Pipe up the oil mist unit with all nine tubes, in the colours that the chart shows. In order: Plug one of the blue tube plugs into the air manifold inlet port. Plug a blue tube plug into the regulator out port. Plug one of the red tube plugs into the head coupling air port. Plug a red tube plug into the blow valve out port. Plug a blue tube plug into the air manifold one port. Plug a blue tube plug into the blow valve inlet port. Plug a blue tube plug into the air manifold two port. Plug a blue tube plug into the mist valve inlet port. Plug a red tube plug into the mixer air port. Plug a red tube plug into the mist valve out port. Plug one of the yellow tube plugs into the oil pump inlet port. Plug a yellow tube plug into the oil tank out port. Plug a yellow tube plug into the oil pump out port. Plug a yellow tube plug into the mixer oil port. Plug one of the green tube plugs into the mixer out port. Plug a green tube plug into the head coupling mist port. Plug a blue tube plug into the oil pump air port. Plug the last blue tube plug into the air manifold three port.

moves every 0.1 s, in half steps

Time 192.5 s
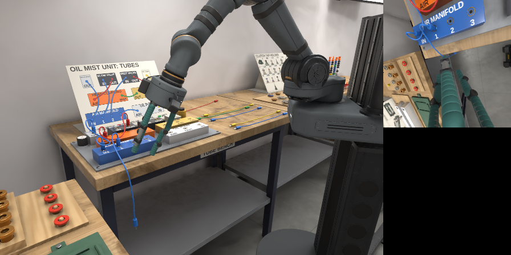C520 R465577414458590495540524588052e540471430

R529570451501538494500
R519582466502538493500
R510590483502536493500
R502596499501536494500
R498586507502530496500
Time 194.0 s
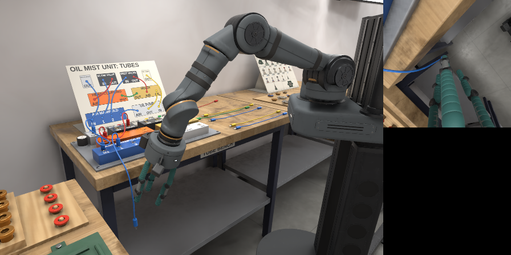C520 R467612409466593512575519564055e532501412

R483590500502500499500
R475590504502500499500
R466578508502500499490
R463558510
R467538512
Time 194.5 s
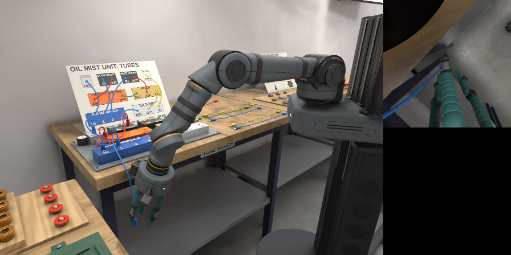C520 R459634411468594514575516564045e523522412

R479518508
R490506503
hold
R500500500498498501487
R500500500
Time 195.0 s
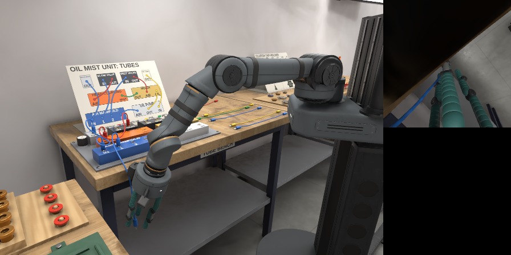C520 R457635412467594513575517564043e522525414

R500500500500500500500
hold
hold
R500500500500500500488
hold
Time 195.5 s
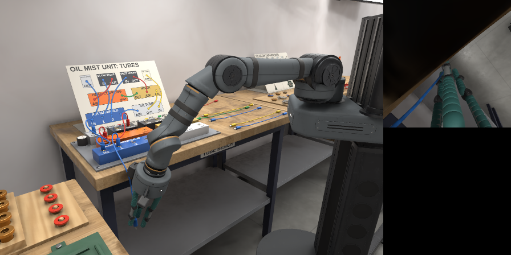C520 R457635412467594513575517564026e522525414

hold
hold
hold
hold
hold
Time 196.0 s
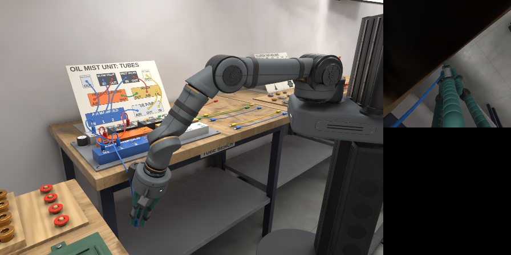C520 R457635412467594513575517564020e522525413

hold
hold
hold
R504500499
R506500498
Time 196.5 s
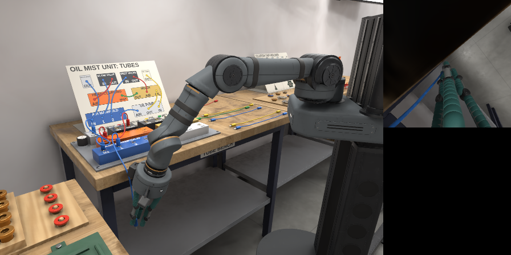C520 R458635412467594513575517564020e522524413

hold
hold
hold
R500500500500500500480
hold
hold
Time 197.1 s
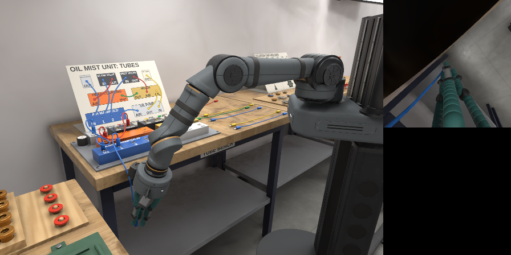C520 R458635411467593513575517564017e522524413

hold
hold
hold
hold
hold
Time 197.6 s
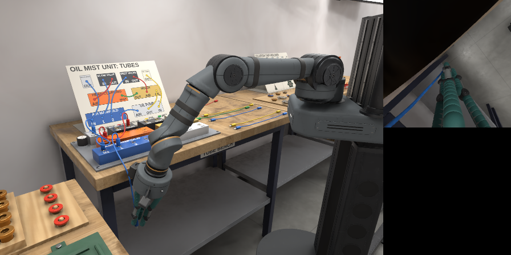C520 R458635411467594513575517564015e522524413

hold
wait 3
R506468498
R509436496
R514408492
R516398491
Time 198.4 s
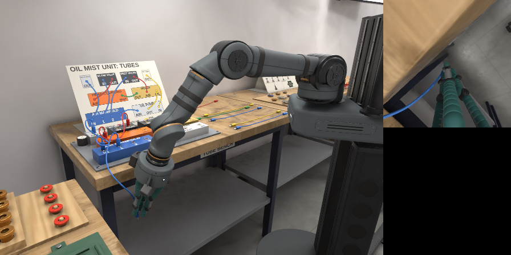C520 R460624410466593513574518565015e525513413

R515390494
R513388498
R512388503502498499500
R510390507
R508390514500496497500
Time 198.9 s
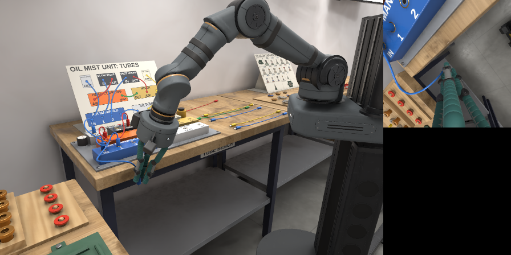C520 R463594410466593513573518565015e534490414

R506390518500494497500
R502390523500494500500
R501390524500494500500
R500392527500494500500
R499394528500494500500
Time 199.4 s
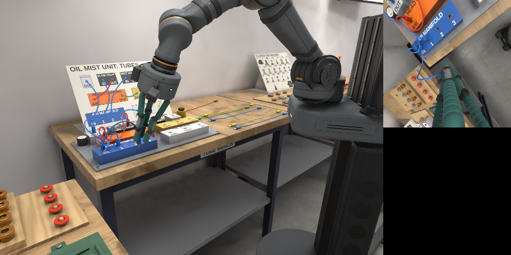C520 R464564416465593511569518570015e543473422

R502392529500492500500
R502390529502492499500
R497392532502492499500
R491398539499492498500
R479412556499490498500
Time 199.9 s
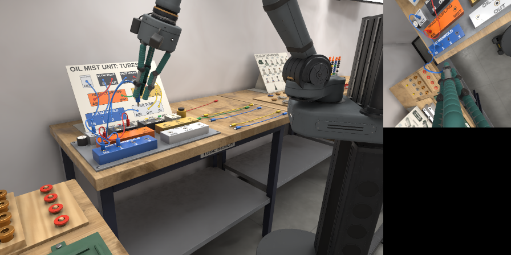C520 R464536425464593508564518574015e548465432

R465430574500490500500
R453460587498490501500
R445486593498490501500
R442508596500492503500
R442524593500492503500
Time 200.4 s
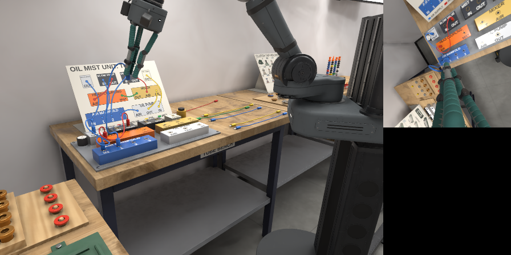C520 R452527447464593505558518580015e538467446

R446540588500492503500
R448554584500492503500
R452566576501492504500
R457576569501494504500e465536536
R461582564500494503500
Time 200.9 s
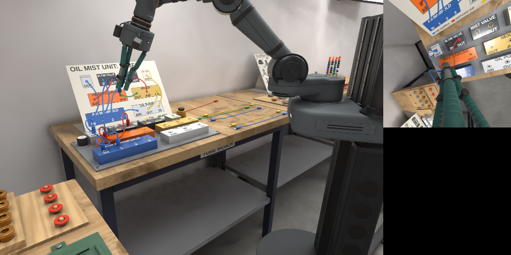C520 R439542469462593502551519584015e526475460

R462586556501494502500
R465590546501496502500
R468590534500496503500
R478578517
R485562506
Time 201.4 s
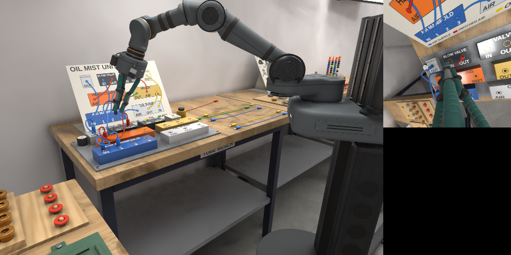C520 R431564480462593500548519586015e516488468

R493534498
hold
hold
hold
hold
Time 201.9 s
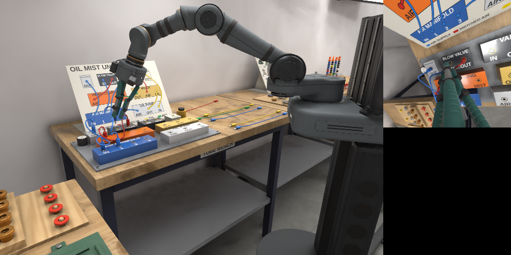C520 R430570480461592500547520586015e515490467

hold
hold
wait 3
R503510498
R506520498
R504522499
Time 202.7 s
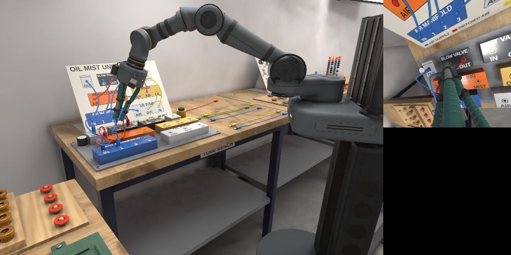C520 R430572480461592500548520586015e515490467

R500516500
R498514501
R498512501
R498512501
R498510501
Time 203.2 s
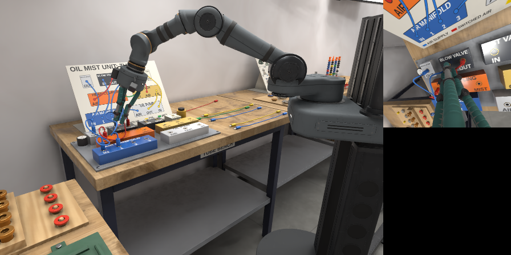C520 R430575480461592500547520586015e514491467

hold
hold
hold
R500512500500498500500
R501518502500494500500
R501520502502488499500
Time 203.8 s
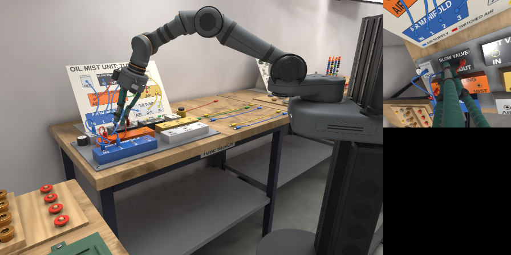C520 R430576480461592499545520587015e514491468

R502520503502482499500
R502524503500478497500
R502526503499478496500
R502526503499476496500
R501526502500476497500
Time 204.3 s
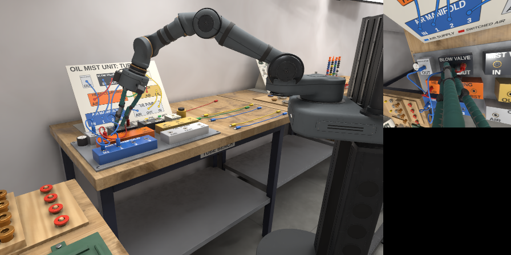C520 R430578480461591491526520595015e513492472

R503522500500482497500
R503522500501488494500
R503522500501492494500
hold
hold
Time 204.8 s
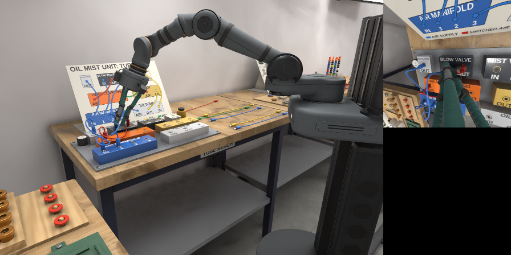C520 R430578481461591488518520596015e513493475

R500508500
R500498500
R500494500
hold
hold
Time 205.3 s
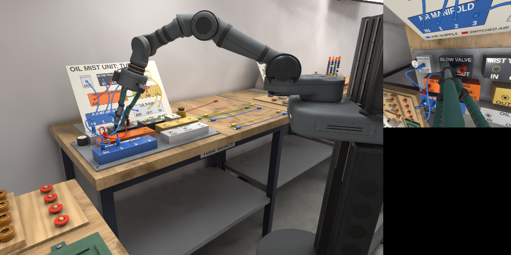C520 R430578481463592488518519596015e512493475

R500494500500500500510
R500494500500500500508
hold
hold
R501498502500500500505
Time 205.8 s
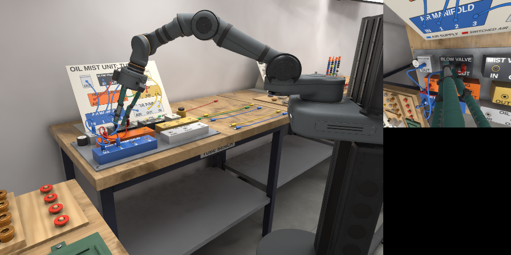C520 R430577481463592488518519596023e512493475

R511474504
R525446506
R542424513493506498500
R553416518488514494500
R559430519483522490500
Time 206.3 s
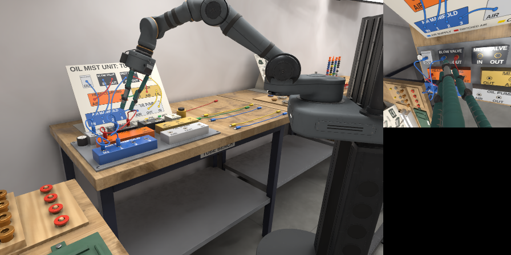C520 R439560483464592486525524594028e520482476

R559446516479526486500
R560460513476528485500
R558470514476528485500
R561476515476528485500
R562482516476530485500e531482514
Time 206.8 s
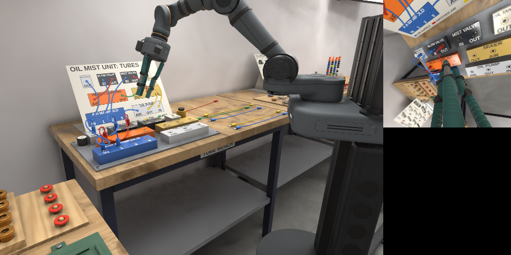C520 R454551487469592476549537579028e530473481

R562488516478528487500
R562494513476528488500
R566498515475528486500
R566500518476528485500
R565504517478528487500
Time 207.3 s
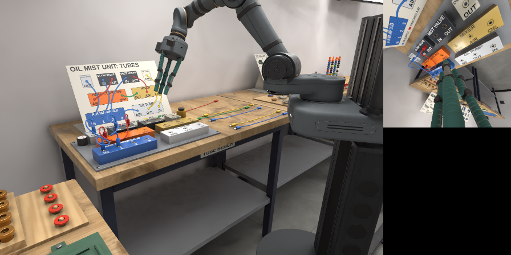C520 R471549491471589465571545554028e539468485

R566506515478528487500
R568506517476528485500
R567504520476528485500
R566506518478528487500
R565506517478526487500
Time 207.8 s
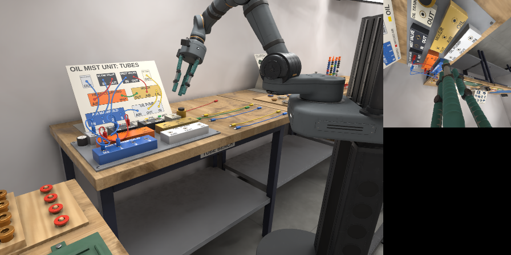C520 R491551496469583454588544519028e548465490

R566506515478526487500
R566506518476528485500
R566504518476528485500
R565504517478526487500
R565506517476526488500
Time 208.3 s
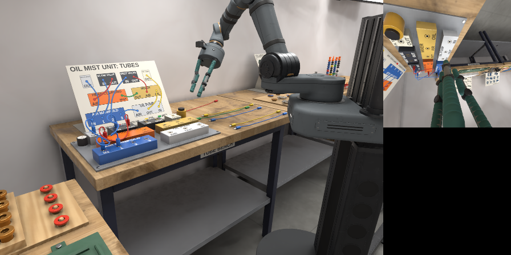C520 R508552501465576445593534487028e556463497

R566506518476528488500
R564506519478528487500
R563508518478526487500
R562510516478526487500
R560514517478526487500
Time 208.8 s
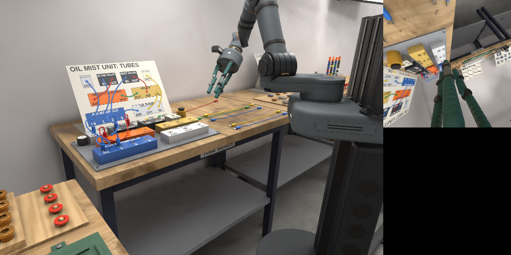C520 R525554506457568440588518457028e565464507

R559520516478526487500
R556524515478528487500
R554526515478528487500
R551530515478526487500
R549536516478526487500e540530547
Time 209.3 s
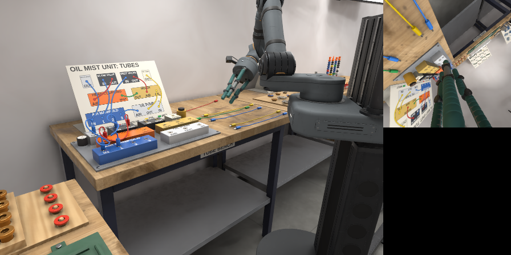C520 R540562510448560439575496434028e576468520

R548540514478526487500
R547544513478526487500
R545546514479528488500
R545548517480528487500
R545548514479528486500
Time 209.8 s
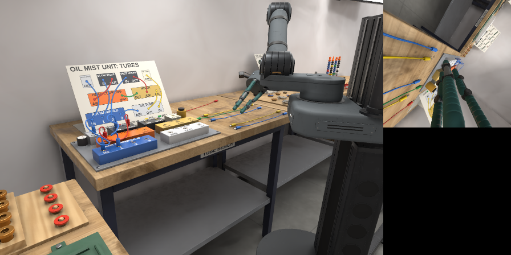C520 R553574513439553442554474420028e590479534

R542546513479526486500
R540544513480524487500
R534536512484520489500
R526528508490516493500
R515516504495508496500
